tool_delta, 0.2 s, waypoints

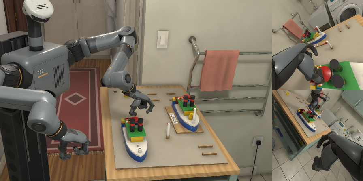R -186 659 842, 0 100 0, 85 0 53, 18, tips 17 22 108, 26 70 109, 6 44 75, -13 41 67. L 51 699 1231, -1 100 0, -83 0 -56, 32, tips 17 -13 109, 27 -79 110, 6 -44 74, -13 -40 67. Base. Camera 1711, 2 42 91, 100 -4 0

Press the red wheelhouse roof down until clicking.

R500500500500500500501t500500500i500500500m500500500r500500499 L500500500500500500501t500500500i500500500m500500500r500500500
